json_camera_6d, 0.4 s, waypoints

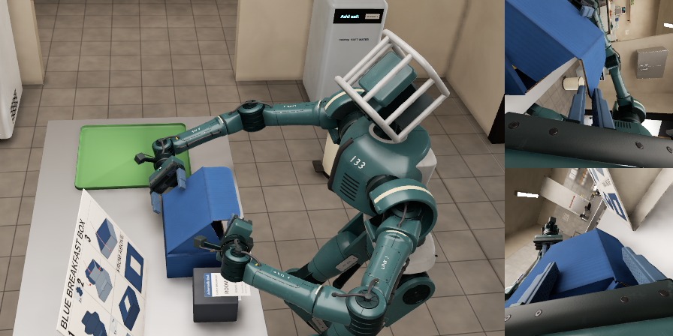R -235 83 1803, 18 66 -73, -70 61 38, 100. L -49 136 1627, -5 -40 92, 43 -83 -34, 11. Base. Camera 2171, 7 -78 -63
{"right": {"position": [-0.235, 0.083, 1.803], "rotation": [-0.697, -0.441, -0.566, -0.695, 0.608, 0.383], "gripper": 0.100}, "left": {"position": [-0.049, 0.136, 1.627], "rotation": [-0.899, -0.380, -0.217, 0.434, -0.835, -0.338], "gripper": 0.011}, "base": [0.000, 0.000, 0.000]}

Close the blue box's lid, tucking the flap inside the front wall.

{"right": {"position": [-0.235, 0.084, 1.804], "rotation": [-0.694, -0.442, -0.568, -0.698, 0.606, 0.382], "gripper": 0.099}, "left": {"position": [-0.019, 0.103, 1.637], "rotation": [-0.737, -0.593, -0.323, 0.575, -0.802, 0.160], "gripper": 0.000}, "base": [0.000, 0.000, 0.000]}
